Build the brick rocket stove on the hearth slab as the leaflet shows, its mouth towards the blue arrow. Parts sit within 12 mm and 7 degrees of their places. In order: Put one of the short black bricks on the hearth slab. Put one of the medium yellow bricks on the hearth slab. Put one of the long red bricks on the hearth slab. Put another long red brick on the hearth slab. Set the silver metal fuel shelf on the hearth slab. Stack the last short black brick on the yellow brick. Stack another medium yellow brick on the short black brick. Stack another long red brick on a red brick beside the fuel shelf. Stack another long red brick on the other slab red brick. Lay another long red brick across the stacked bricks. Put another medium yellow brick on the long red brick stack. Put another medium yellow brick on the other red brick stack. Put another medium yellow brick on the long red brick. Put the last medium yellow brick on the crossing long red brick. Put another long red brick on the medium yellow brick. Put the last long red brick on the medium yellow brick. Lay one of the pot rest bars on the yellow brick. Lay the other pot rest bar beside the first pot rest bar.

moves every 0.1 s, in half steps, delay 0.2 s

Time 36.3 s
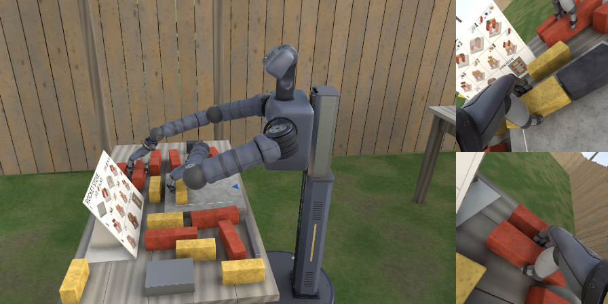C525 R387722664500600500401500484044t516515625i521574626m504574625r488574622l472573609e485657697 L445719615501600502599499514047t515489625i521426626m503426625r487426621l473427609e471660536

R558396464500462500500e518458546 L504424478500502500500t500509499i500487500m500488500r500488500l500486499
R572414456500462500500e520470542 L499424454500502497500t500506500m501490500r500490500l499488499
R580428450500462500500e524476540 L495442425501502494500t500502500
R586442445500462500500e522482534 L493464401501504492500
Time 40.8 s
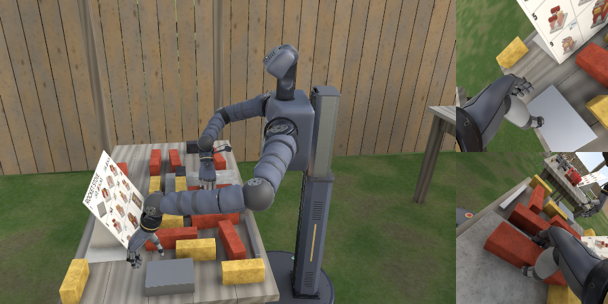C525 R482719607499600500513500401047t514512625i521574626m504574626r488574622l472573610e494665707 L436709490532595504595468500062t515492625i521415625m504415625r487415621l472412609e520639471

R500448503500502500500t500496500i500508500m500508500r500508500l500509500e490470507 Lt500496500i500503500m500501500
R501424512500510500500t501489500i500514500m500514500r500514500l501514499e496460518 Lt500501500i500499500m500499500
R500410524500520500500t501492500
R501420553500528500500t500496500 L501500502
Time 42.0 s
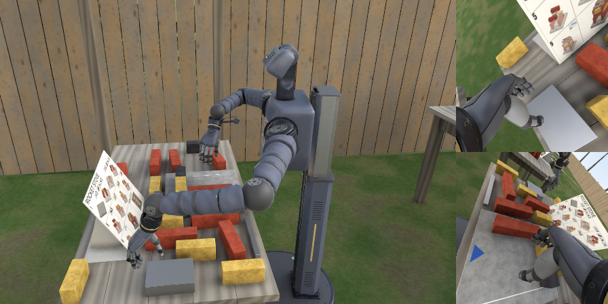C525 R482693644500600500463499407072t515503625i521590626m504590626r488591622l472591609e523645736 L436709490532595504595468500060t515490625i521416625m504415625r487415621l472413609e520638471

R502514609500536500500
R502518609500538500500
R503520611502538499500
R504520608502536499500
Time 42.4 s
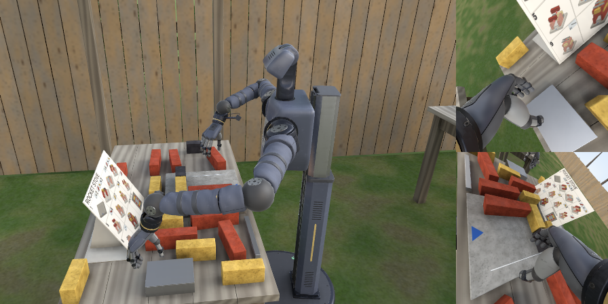C525 R483696667500600500439499421072t515503625i521590626m504590626r488591622l473592608e548636743 L436709490532595504595468500060t515490625i521416625m504415625r487415621l472413609e520638471

R502524609500536500500e569470493
R503528606500536500500
R501530605500536500500
R504536595502534499500
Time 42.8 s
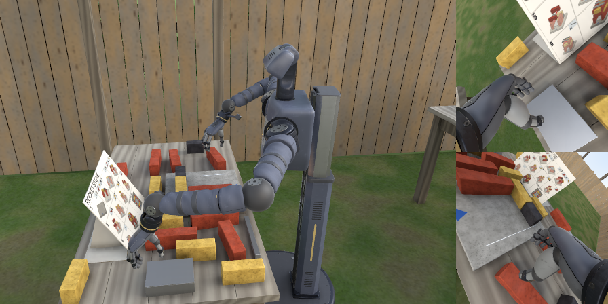C525 R483701691500600500420500440072t515503625i521590626m504590626r488591622l473592608e566627743 L436709490532595504595468500060t515490625i521416625m504415625r487415621l472413609e520638471

R502538582502530499500
R501536556500522500500
R502532533501516502500
R500520514
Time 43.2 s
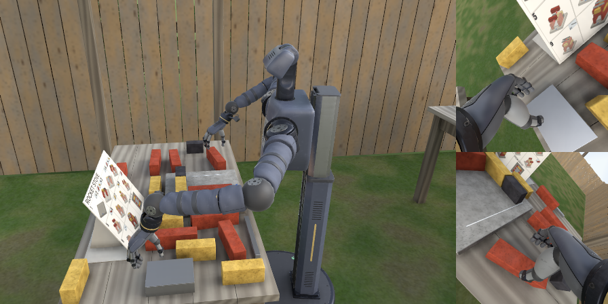C525 R483708710500600500408500461072t515503625i521590626m504590626r488591622l473592608e572624742 L436709490532595504595468500060t515490625i521416625m504415625r487415621l472413609e520638471

R500506503500502500500
hold
hold
hold
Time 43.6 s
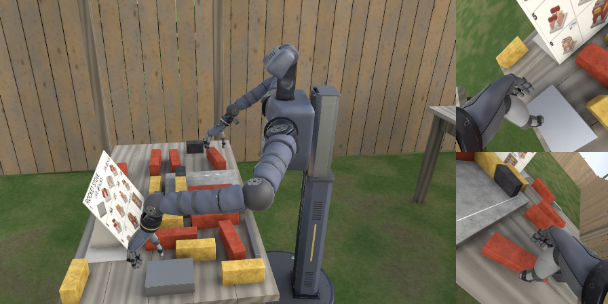C525 R483712713500600500406500466072t515503625i521590626m504590626r488591622l473592608e572624742 L436709490532595504595468500060t515490625i521416625m504415625r487415621l472413609e520638471

hold
hold
R498500501 L498502501
hold
L500500500
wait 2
R500518500t500504500i500496500m500495500r500495500l500492501
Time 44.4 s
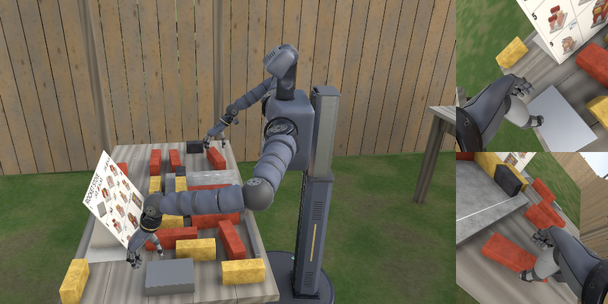C525 R483712713500600500406500465072t515503625i521590626m504590626r488591622l473592608e572624742 L435709490532595504595468500060t515490625i521416625m504415625r487415621l472413609e520639471

R500540500
R500558500502500499500i500496500r500495500l500493501
R500562500t500504500i500496500m500495500r500495500l500495500
R500550500i500496500m500495500r500495500l500495500
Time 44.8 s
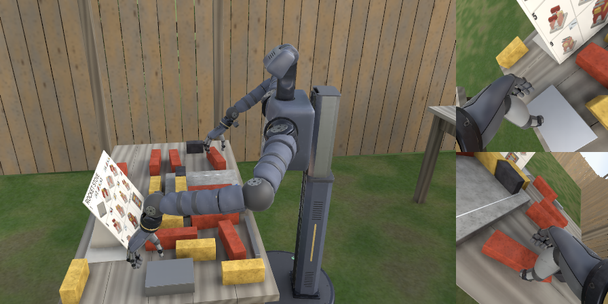C525 R483717713500600500406500465065t515506625i521587626m504586626r488586622l473585609e570625742 L435709490532595504595468500060t515490625i521416625m504415625r487415621l472413609e520638471

R502534499t500504500i500495500m500495500r500495500
R500516500t500504500i500495500m500494500r500495500l499496500
Rt500504500i500495500m500494500r500495500l499495500
Rt500504500i500495500m500494500r500495500l500495500
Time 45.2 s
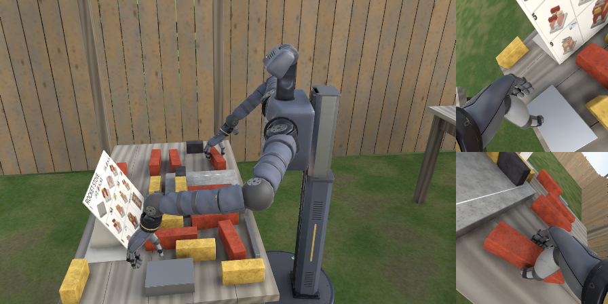C525 R483727713500600500406501465056t515510625i521582626m504581626r488581622l473579609e564629743 L435709490532595504595468500060t515490625i521416625m504415625r487415621l472413609e520638471

Rt500504500i500495500m500494500r500495500l500495500
Rt500505500i500495500m500499499r500495500l500499500
Rt500499500i500494500r499500500 L500500500
Rt500506499i500497499m500496498r500499500
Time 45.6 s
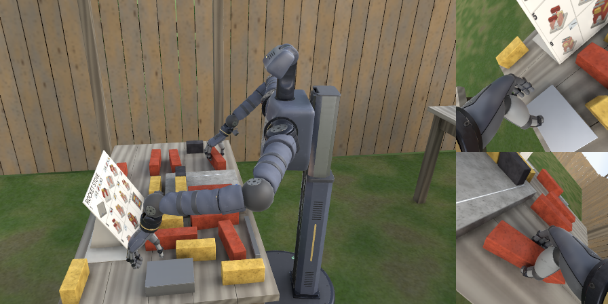C525 R483727713500600500406500465048t515513625i521576626m504575626r488575622l472575609e563629743 L435709490532595504595468500060t515490625i521416625m504415625r487415621l472413609e520638471

Rt501519497i500492498m500493498r500497499l500499500
Rt502530493i500486497m500490498r500496499l500498500
Rt502532492i499484496m500490498r500495499
Rt502532492i499483496m500488498l501497500
hold
R500498500500500500500
R500486500500494500500t503532492l500498500
R499472498500488500500
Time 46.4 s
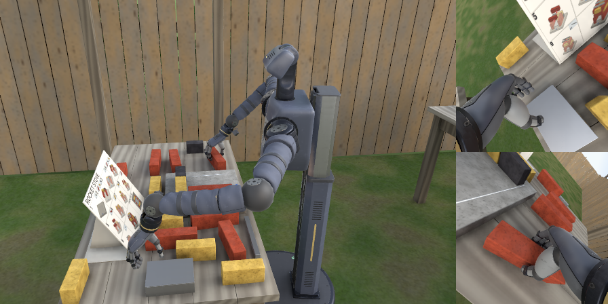C525 R483727713500600500406500465044t515515624i521574625m504574626r487575622l472574609e563629743 L435709490532595504595468500060t515490625i521416625m504415625r487415621l472413609e520638471

R495448493501480502500
R494428485501472502500t500533491r500496499l500498500
R496410474498466501500
R496410466498462501500
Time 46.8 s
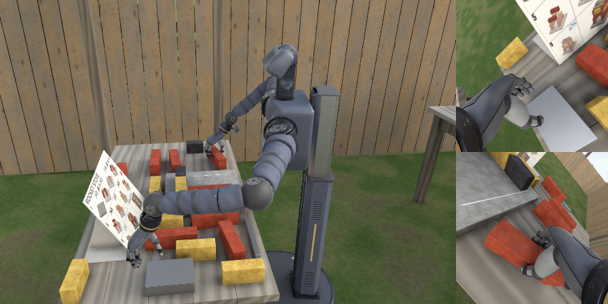C525 R483722712501600501411501455044t517515625i520574625m503574626r487573622l472573609e565628743 L435709490532595504595468500060t515490625i521416625m504415625r487415621l472413609e520639471

R494416460500462500500e506506498
R493424453500462500500t499533491r501496499
R492430447500462500500
R491436443500462500500
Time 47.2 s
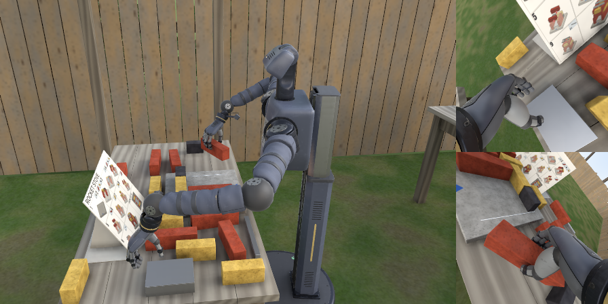C525 R482705705500600501427501432044t517515625i520574625m503574626r487573621l472572609e568626742 L435709490532595504595468500060t515490625i521416625m504415625r487415621l472413609e520639471

R489442437500462500500t498533491l501498500
R489446434500462500500
R489454429500462500500
R488462425499462498500
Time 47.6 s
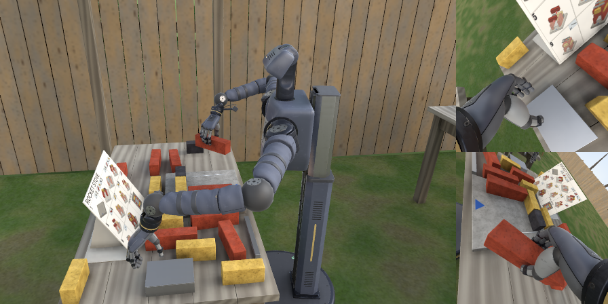C525 R480694693500600501449501414044t517515625i520574625m503574626r488573621l472572609e563629743 L435709490532595504595468500060t515490625i521416625m504415625r487415621l472413609e520639471

R488472422499462498500
R487480421498462501500t497533491l500499500
R487492421498462501500
R488504422500462500500e410524481
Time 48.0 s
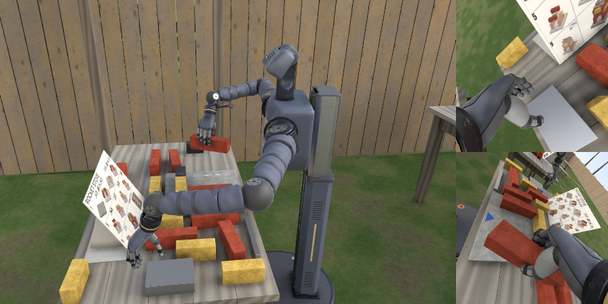C525 R477688677500600500475500403044t516515625i520574625m503574626r488573621l473572609e548635744 L435709490532595504595468500060t515490625i521416625m504415625r487415621l472413609e520639471

R491516433500466500500e420522478
R492524447500470500500e435522478
R496526466500476500500e456520483
R500522483500484500500e475514489
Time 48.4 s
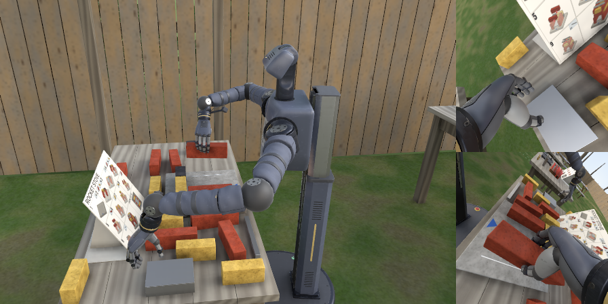C525 R474691662500600500502500400044t515515625i520574625m503574626r488574621l472573609e530640740 L435710490532595504595468500060t515490625i521416625m504415625r487415621l472413609e520639471

R501510494500492500500e489506495
R502496499e496500498
Re500498500
hold
